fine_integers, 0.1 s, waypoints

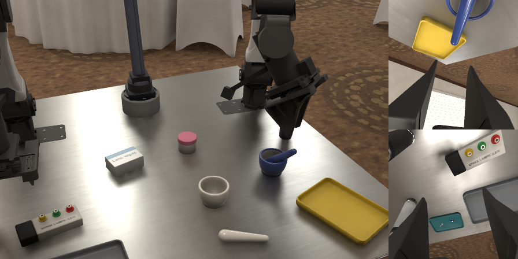R 399 -296 127, 5 2 -100, 2 100 2, 75. L 373 231 124, 46 36 -81, -65 76 -4, 42. Camera 1019 -176 581, -81 26 -53, 30 95 1
39945,-29585,12664,379,30868,327,7500,37302,23082,12425,-8959,23730,2396,4198

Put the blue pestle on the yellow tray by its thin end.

39944,-29579,12666,377,30867,327,7500,33492,21139,11031,-6545,23406,2679,4598
